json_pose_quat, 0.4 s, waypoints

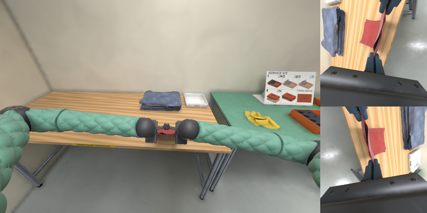R 649 -62 937, 61 15 -78, 79 -1 61, 3. L 650 55 937, 61 -16 -78, -79 1 -62, 3. Base. Head 3 33. Camera 152 4 1454, 83 4 -55, 5 -100 0
{"right": {"position": [0.649, -0.062, 0.937], "rotation": [0.176, 0.653, 0.681, 0.281], "gripper": 0.003}, "left": {"position": [0.650, 0.055, 0.937], "rotation": [0.177, -0.646, 0.688, -0.281], "gripper": 0.003}, "base": [0.000, 0.000, 0.000], "head": [0.052, 0.574]}

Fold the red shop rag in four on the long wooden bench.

{"right": {"position": [0.656, -0.062, 0.948], "rotation": [0.131, 0.670, 0.692, 0.236], "gripper": 0.002}, "left": {"position": [0.657, 0.055, 0.948], "rotation": [0.130, -0.663, 0.698, -0.236], "gripper": 0.001}}
